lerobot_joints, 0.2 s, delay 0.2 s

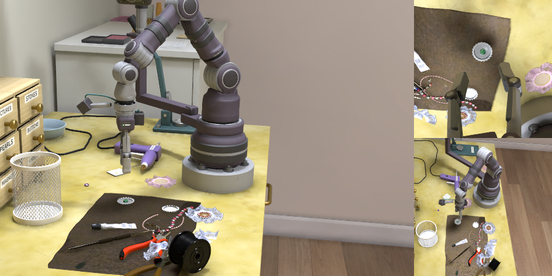R joints 8 28 10 111 6 41 22, 250 -5 906, 0 0 -100, -44 -90 0, 40. Camera 881 1045 1337, -60 -74 -29, -78 62 4
{"j1.pos": 8.0, "j2.pos": 28.4, "j3.pos": 9.6, "j4.pos": 111.1, "j5.pos": 6.1, "j6.pos": 40.9, "j7.pos": 22.3, "grip.pos": 44}

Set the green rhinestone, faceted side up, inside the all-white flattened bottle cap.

{"done": true}
